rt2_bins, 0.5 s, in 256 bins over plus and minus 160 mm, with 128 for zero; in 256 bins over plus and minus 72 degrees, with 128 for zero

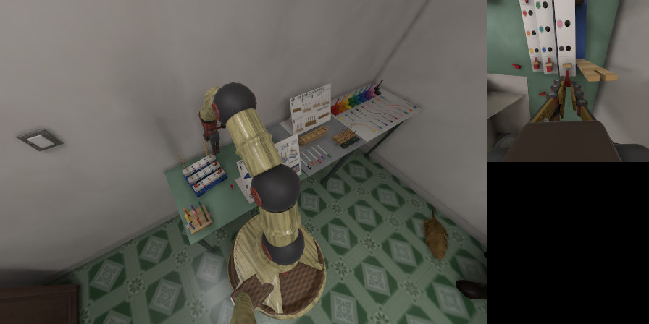R 663 -78 170, 1 0 -100, 100 6 1, 11. Camera 39 149 969, 46 -33 -82, -58 -82 0

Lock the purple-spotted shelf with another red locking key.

0 128 127 127 128 128 128 255
